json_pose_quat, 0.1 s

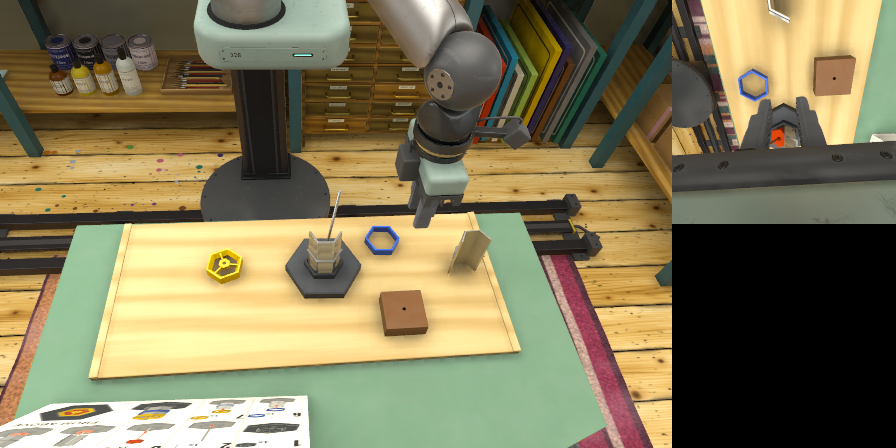R 622 261 899, 0 -1 -100, 100 3 0, 24. Camera 1034 85 1401, -61 9 -78, 8 100 5
{"arm": {"position": [0.622, 0.261, 0.899], "rotation": [0.002, 0.695, 0.719, -0.003], "gripper": 0.024}}

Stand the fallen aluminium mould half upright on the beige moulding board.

{"arm": {"position": [0.615, 0.322, 0.882], "rotation": [0.000, 0.686, 0.728, 0.000]}}
